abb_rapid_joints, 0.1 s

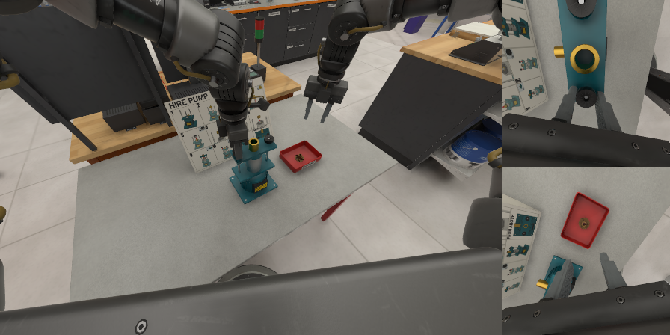R joints 127 24 -135 89 -62 34 -2, 583 -279 257, 0 1 -100, -46 -89 -1, 44. L joints 130 -7 -127 99 -42 33 -65, 478 -6 230, 0 -1 -100, -99 -14 0, 30. Torso joints 718. Base. Head -6 53. Camera 125 -9 606, 60 -7 -79, -11 -99 0
T_ROB_R: MoveAbsJ [127.3,23.8,-135.4,88.7,-62.0,34.4,-2.5], vmax, fine, tool0;
T_ROB_R: g_MoveTo 44.1;
T_ROB_L: MoveAbsJ [130.3,-6.5,-127.4,99.3,-41.7,33.3,-65.2], vmax, fine, tool0;
T_ROB_L: g_MoveTo 30.4;
Set_torso [718.0];
Set_base [0.0,0.0,0.0];
Set_head [-6.4,52.6];

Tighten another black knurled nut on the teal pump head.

T_ROB_R: MoveAbsJ [127.2,23.7,-135.3,88.7,-62.0,34.4,-2.4], vmax, fine, tool0;
T_ROB_L: MoveAbsJ [130.8,-6.7,-128.3,99.7,-40.3,33.3,-94.3], vmax, fine, tool0;
T_ROB_L: g_MoveTo 19.4;
